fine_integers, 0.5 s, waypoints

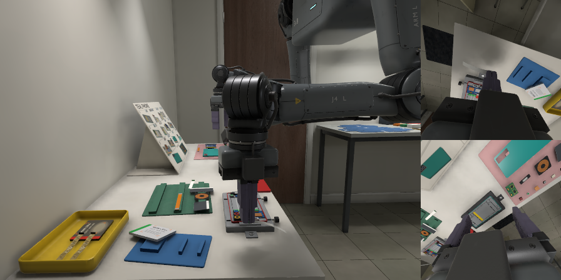R 329 -250 163, 0 0 -100, -50 -87 0, 94. L 315 364 67, 0 0 -100, 99 11 0, 0. Base. Camera 377 775 273, 0 -99 -17, -100 0 -3
32939,-24976,16292,30302,-8132,-14,9400,31537,36356,6705,-20927,-23431,-61,0,0,0,0

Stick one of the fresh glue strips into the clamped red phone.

32934,-25034,16291,30293,-8129,-8,9400,31202,29753,7542,-26556,-16724,26,0,1,-5,-1
